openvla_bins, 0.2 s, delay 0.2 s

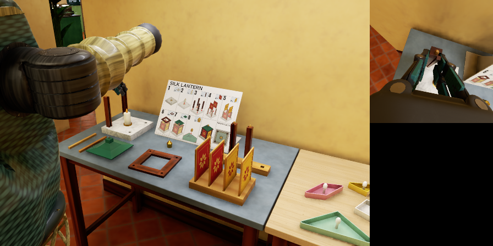R -349 -180 1658, 29 52 80, 87 21 -45, 21. Base. Camera 718, 0 -91 -41

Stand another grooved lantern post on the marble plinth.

128 128 128 128 128 128 0 128 128 128
